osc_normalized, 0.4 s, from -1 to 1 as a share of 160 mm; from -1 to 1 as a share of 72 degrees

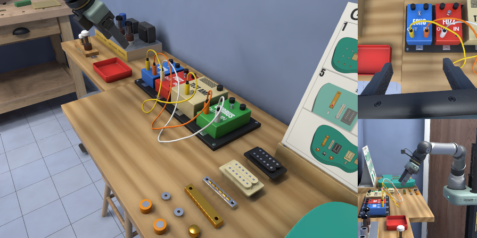R 545 566 187, 54 5 -84, 9 -100 0, 81. Camera 266 -128 458, 46 65 -60, 82 -58 0

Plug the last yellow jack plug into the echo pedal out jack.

[-0.145, -0.050, 0.200, -0.010, 0.124, -0.003, -1.00]
